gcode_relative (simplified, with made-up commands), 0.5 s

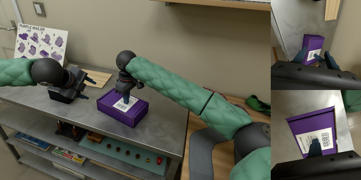R 798 92 76, 0 -1 -100, -98 22 0, 0. L 705 226 164, 68 -16 -71, 69 -16 70, 60. Base. Camera 242 -136 563, 78 26 -57, 35 -94 5

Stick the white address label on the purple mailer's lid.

T1 G91 G1 X-0.5 Y-0.1 Z-6.7 A0.0 B0.0 C0.0 S0.4
T2 G91 G1 X-0.6 Y-0.2 Z0.5
